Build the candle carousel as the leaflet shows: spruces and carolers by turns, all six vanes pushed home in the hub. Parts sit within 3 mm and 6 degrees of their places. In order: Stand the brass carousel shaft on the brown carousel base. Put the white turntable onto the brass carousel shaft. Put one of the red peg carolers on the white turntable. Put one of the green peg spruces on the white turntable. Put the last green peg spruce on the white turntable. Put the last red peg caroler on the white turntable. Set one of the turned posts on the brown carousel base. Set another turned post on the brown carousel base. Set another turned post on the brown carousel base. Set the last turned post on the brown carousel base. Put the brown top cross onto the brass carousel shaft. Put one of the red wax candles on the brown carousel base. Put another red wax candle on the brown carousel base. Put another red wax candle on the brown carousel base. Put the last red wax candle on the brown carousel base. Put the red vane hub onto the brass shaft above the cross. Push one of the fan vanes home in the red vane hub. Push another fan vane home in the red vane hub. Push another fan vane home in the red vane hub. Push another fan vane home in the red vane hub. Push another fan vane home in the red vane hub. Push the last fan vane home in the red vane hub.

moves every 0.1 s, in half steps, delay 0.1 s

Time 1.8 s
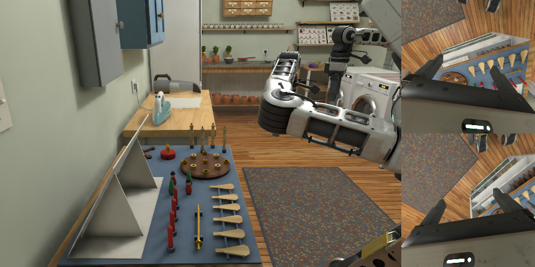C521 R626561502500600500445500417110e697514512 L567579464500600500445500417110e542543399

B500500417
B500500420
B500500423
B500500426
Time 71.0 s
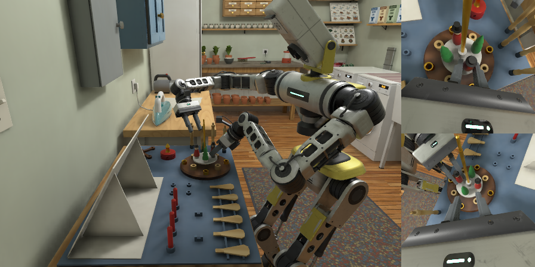C521 R494603527536575444416500446034e531564603 L511624512441575531547500588023e564604429

hold
L500504500
hold
hold
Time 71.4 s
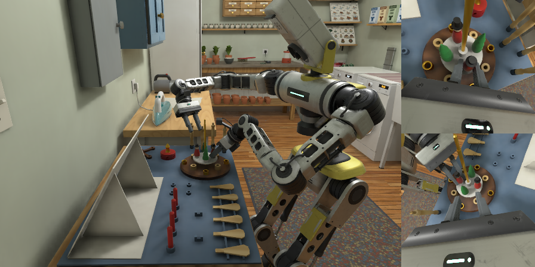C521 R494603527536575444416500446034e531564603 L511625512441574531547500588023e564604428

hold
hold
hold
L500502500500500500515
L500502500500500500510
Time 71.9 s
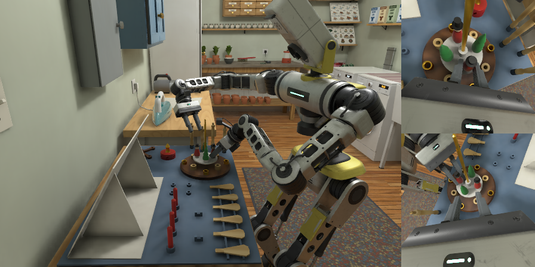C521 R494603527536575444416500446034e531564603 L511625512441574531547500588024e564604428

L500500500
hold
R500496500 L503496499
R500484500 L517488494
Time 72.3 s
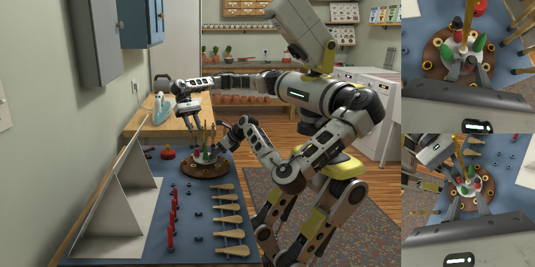C521 R494603527536575444416500446034e531564603 L511625512441575531547500588033e564604428

R500474500 L532480489
R500470500 L545474487
R500474500 L555474491e494490487
L563482503e480476490
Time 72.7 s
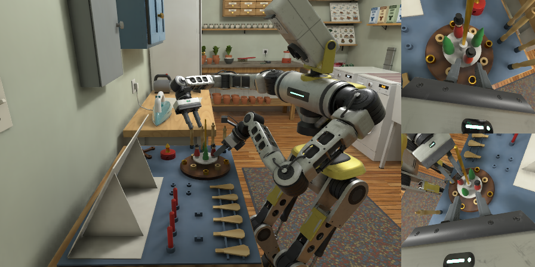C521 R494599527536575444416500446034e530563603 L517621510441574532547500588033e565604426

R500496500 L566490512e474468501
L556496517e475470510
L540500513e479474509
L521502506e489486507
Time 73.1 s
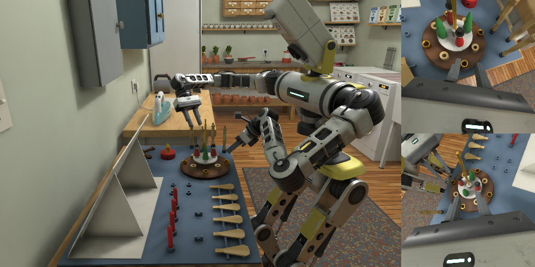C521 R494597527536575444416500446034e530562603 L530619512441574531547500588033e561599425

Le495494502
L500500500
L499500502500500500500
hold
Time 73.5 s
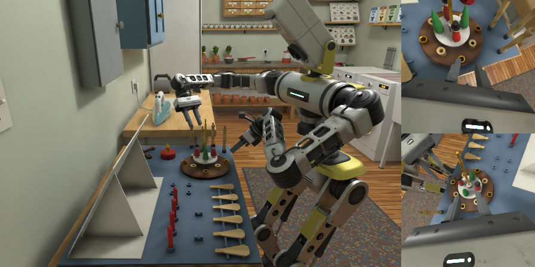C521 R494597527536575444416500446034e530563603 L533619512441574531547500588033e559597426

hold
B500500498
B500500489
B500500474
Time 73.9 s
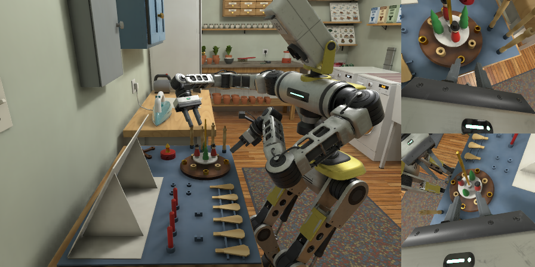C521 R494597528535575444415500447034e531563603 L533619513441574532548500588033e559597426

R501500503 B500500456
B500500443
R501500503 B500500435
B500500434
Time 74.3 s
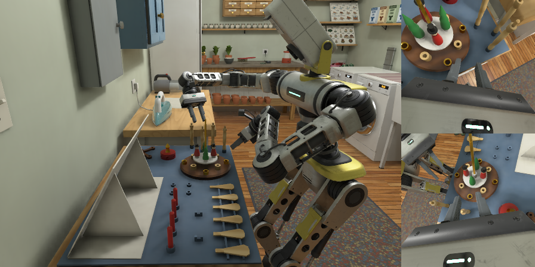C521 R499597544527575439409500459034e543562612 L535619524446574539559500581033e551597433

B500500437
B500500447
B500500461
B500500479
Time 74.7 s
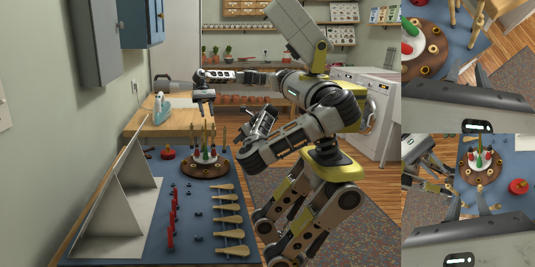C521 R509597564516575435403500476034e568562624 L541619537454574548573500568033e538597447

R499500497
hold
hold
hold
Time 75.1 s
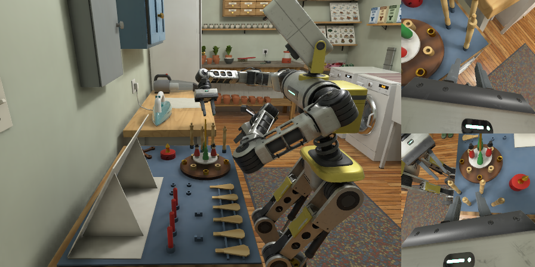C521 R509597565515575435403500477034e569563624 L541619538455574549574500568033e537597448

hold
R495500492506496502500
R490500481511490504500
R484502468518486504500
R481506461523482507500
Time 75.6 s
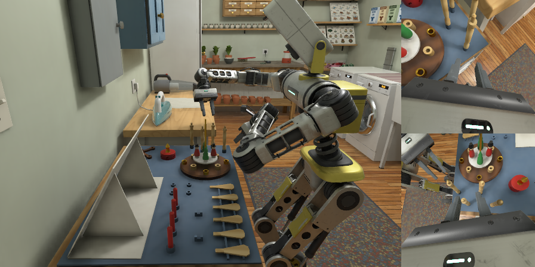C521 R508597562517578440404499472034e564563621 L541619538455574549574500568033e537597448

R477510459526478510500
R477514459526478510500
R479522464524480509500
R483526472522482510500
